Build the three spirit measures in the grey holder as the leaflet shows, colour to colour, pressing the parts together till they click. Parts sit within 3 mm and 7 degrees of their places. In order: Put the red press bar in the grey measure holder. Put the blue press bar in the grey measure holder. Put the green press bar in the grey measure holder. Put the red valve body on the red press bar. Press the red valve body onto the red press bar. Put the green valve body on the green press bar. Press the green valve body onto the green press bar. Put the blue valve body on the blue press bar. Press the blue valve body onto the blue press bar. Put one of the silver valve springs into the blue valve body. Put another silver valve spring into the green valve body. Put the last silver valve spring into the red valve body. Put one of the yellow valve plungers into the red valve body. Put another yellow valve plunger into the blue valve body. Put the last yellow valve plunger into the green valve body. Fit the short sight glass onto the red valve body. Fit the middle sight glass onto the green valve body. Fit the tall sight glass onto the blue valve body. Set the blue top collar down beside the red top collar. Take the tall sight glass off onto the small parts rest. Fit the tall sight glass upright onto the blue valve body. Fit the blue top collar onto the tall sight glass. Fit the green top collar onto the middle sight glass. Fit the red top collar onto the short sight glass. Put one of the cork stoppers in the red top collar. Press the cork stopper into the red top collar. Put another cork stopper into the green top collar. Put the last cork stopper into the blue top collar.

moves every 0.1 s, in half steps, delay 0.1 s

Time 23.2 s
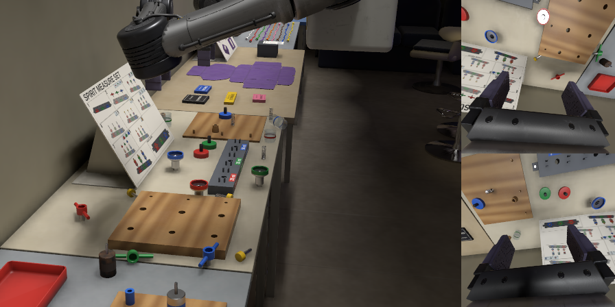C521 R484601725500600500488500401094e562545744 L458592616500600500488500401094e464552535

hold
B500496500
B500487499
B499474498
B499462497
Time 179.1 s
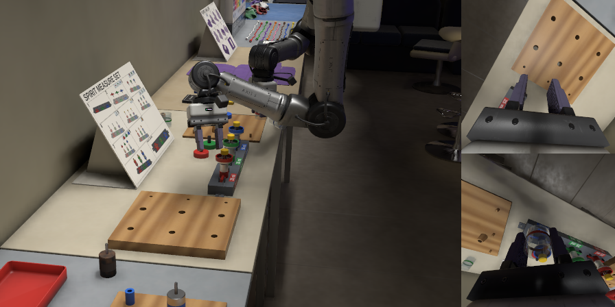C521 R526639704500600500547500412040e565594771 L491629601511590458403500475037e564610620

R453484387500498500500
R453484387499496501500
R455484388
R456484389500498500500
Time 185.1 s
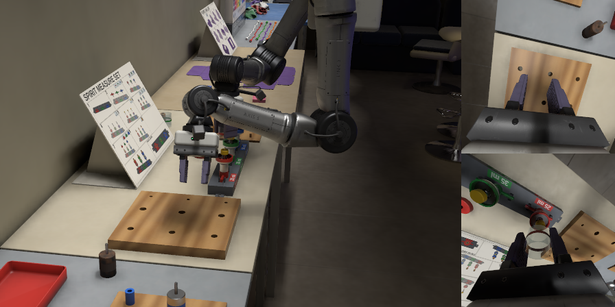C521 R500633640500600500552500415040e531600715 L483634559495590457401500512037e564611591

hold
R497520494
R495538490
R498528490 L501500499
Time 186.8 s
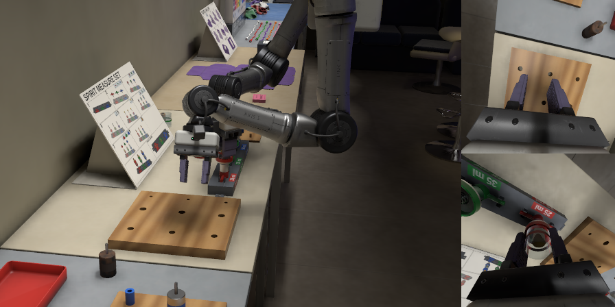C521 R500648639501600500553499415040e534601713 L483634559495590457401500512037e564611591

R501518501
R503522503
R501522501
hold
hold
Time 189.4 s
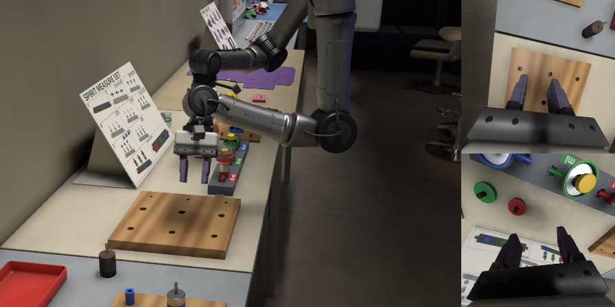C521 R480639688495600498535500406063e536595753 L483634559495590457401500512037e564611591

R455508612499514504500
R455508612499514504500
R455508612499512504500
R455508612500512506500
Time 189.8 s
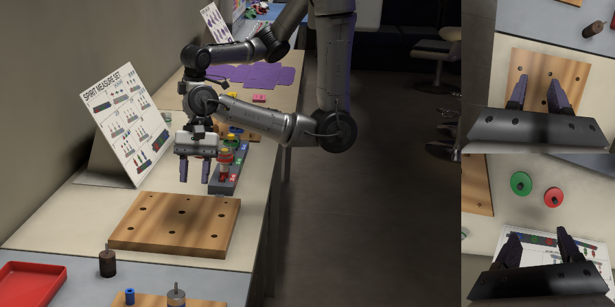C521 R470640712492600497526499403063e539590765 L483634559495590457401500512037e564611591

R455508612500514506500
R456508610499514504500
R455508612499512504500
R455508612502512504500
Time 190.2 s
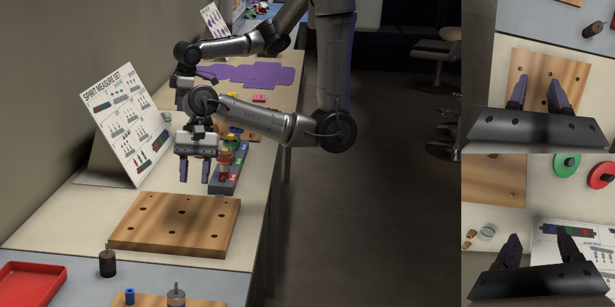C521 R460642737488599497516499401063e539585772 L483634559495590457401500512037e564611591

R455508612502512504500
R458510609500512506500
R463520597500512506500
R471530577500510503500
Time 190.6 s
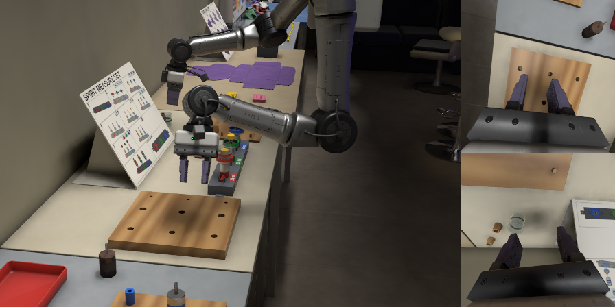C521 R451645761485599499507500400063e536581774 L483634559495590457401500512037e564611591

R481540546501506501500
R491542521
R497530506
hold
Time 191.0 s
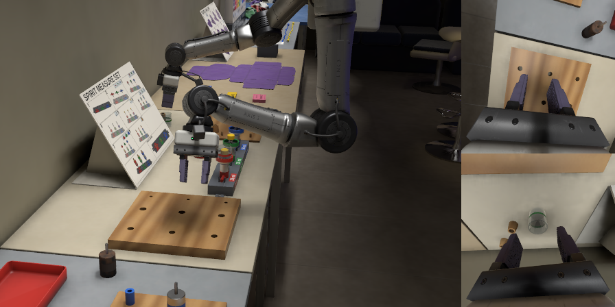C521 R447653770484599499503500400063e532582771 L483634559495590457401500512037e564611591

hold
hold
R497530497499500501500
R491556497
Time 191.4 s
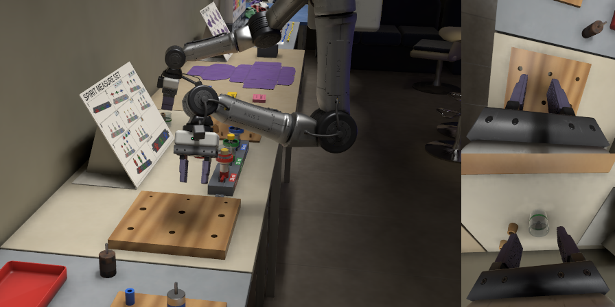C521 R447654770483599500503500400063e531582770 L483634559495590457401500512037e564611591

R490554496
R491536497
R496520502
hold
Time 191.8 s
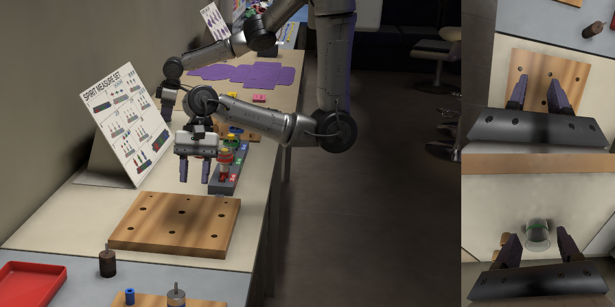C521 R445664770483599499503499400063e526584763 L483634559495590457401500512037e564611591

hold
R500500500501500501460
R500500500500500500460
R500500500500500500460
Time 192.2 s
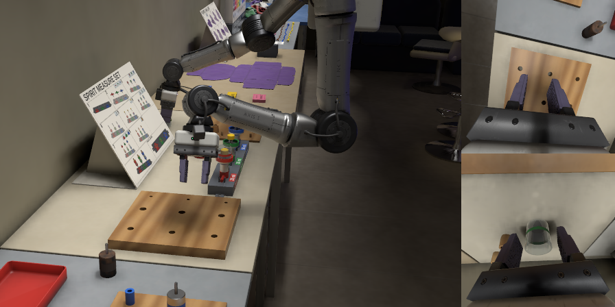C521 R445664770483598499503500400063e526584763 L483634559495590457401500512037e564611591

hold
hold
R501500499500500500460
R500500500500500500460
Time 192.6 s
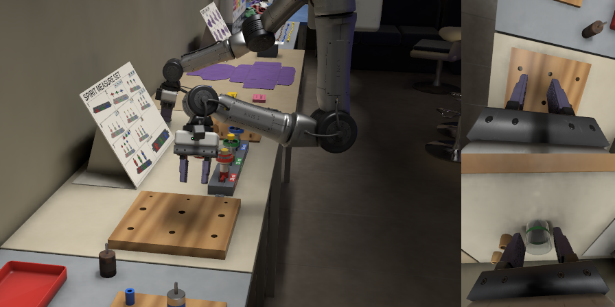C521 R445664770483598499503500400042e527584763 L483634559495590457401500512037e564611591

R500500500500500500490
R500500500500500500490
R500500500500500500490
hold
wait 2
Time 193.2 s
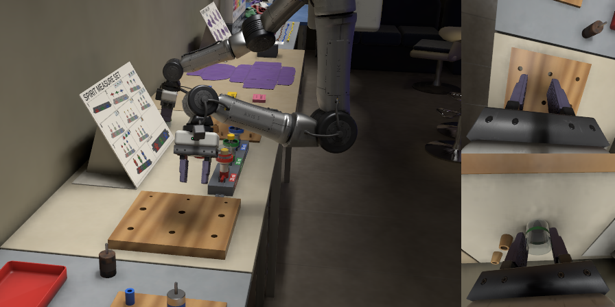C521 R445664770483598499503500400040e527584763 L483634559495590457401500512037e564611591

hold
R505476489
R515452476e535496539
R531448450500498500500e549500544
R546452422499496499500
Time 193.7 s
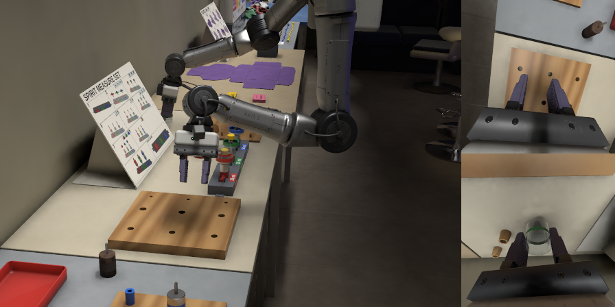C521 R448656764482598500503500400040e533584770 L483634559495590457401500512037e564611591

R557462402499494499500
R561466398500494500500
R561468398500494500500
R560470399499494499500
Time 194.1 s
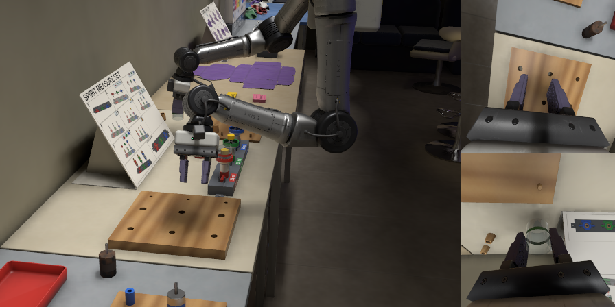C521 R461648743482598499508500400040e544587773 L483634559495590457401500512037e564611591

R558470398
R559470397499496499500
R558470398500494500500
R558470398501494499500
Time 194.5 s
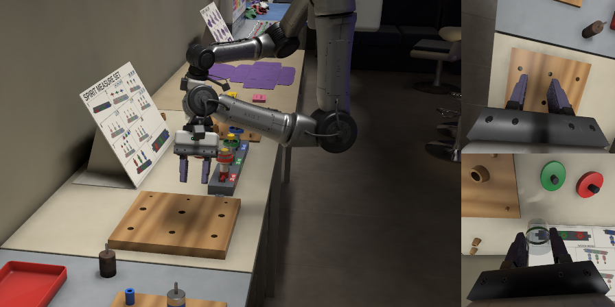C521 R474641721482598498511500401040e548591769 L483634559495590457401500512037e564611591

R558468398501494499500
R558470398499494499500
R560470399499496499500
R560468399500496500500
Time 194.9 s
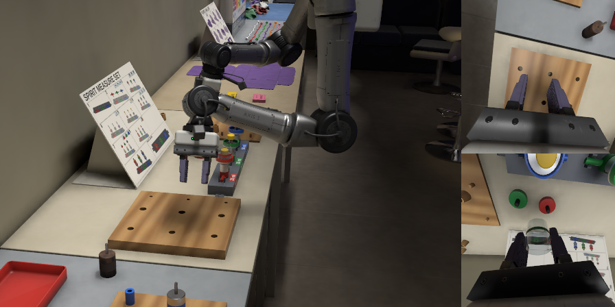C521 R487635698483599497515500401040e549597760 L483634559495590457401500512037e564611591

R558470398500494500500e493524444
R557472399500494500500e490522438
R553482409500496500500
R547500421500496500500
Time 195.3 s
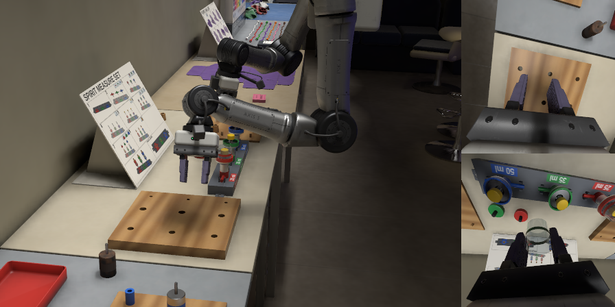C521 R499629677483598497519500402040e548603747 L483634559495590457401500512037e564611591

R531522447
R515536473
R505526491
hold
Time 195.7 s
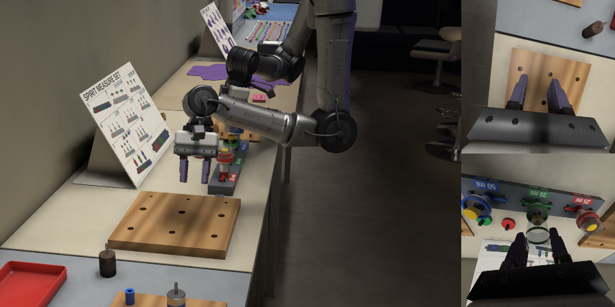C521 R504634669483598497520500402040e550605741 L483634559495590457401500512037e564611591

hold
hold
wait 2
R499512501
R499524501
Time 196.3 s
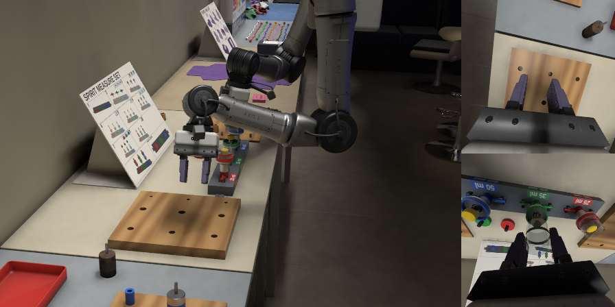C521 R504635670483598497520500402040e550605741 L483634559495590457401500512037e564611591

R500528500
R500530500
R500530500
R501530501
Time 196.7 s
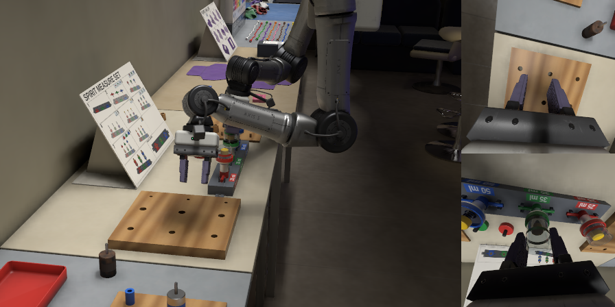C521 R504642670483598497520500402040e552605742 L483634559495590457401500512037e564611591

R500524500
R500518500
R500520500
R500522500
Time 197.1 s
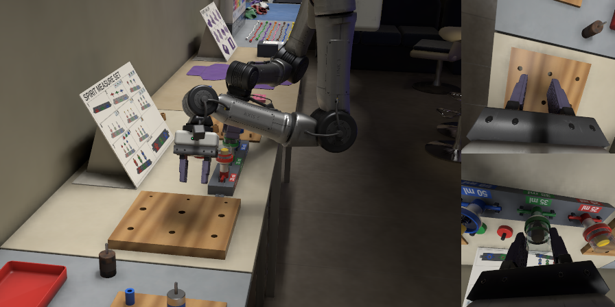C521 R503644669482598496520500402040e553606741 L483634559495590457401500512037e564611591

hold
R503520500500498497500
hold
R504520501
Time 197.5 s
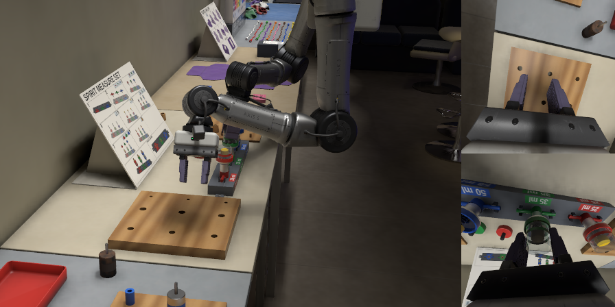C521 R503644669482598496520500402040e552606741 L483634559495590457401500512037e564611591

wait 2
R504510501
R506502503501500499516
R504500501
hold
